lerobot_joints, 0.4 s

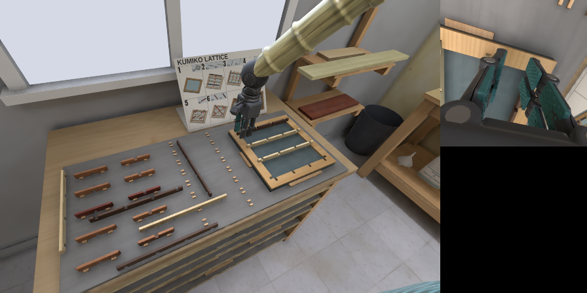R joints 140 24 9 110 -43 -38 -55, 694 -315 93, 0 0 -100, 99 -14 0, 30. Torso joints 649. Base. Camera 268 131 621, 54 -43 -72, -55 -83 8
{"j1.pos": 140.1, "j2.pos": 24.4, "j3.pos": 8.7, "j4.pos": 110.3, "j5.pos": -42.6, "j6.pos": -37.7, "j7.pos": -55.5, "grip.pos": 27, "t1.pos": 649.3, "forward.pos": 0.0, "left.pos": 0.0, "turn_left.pos": 0.0}

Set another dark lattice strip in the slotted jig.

{"j1.pos": 139.0, "j2.pos": 15.3, "j3.pos": 14.7, "j4.pos": 113.3, "j5.pos": -39.1, "j6.pos": -34.6, "j7.pos": -46.9, "grip.pos": 27, "t1.pos": 649.5, "forward.pos": 0.0, "left.pos": 0.0, "turn_left.pos": 0.0}
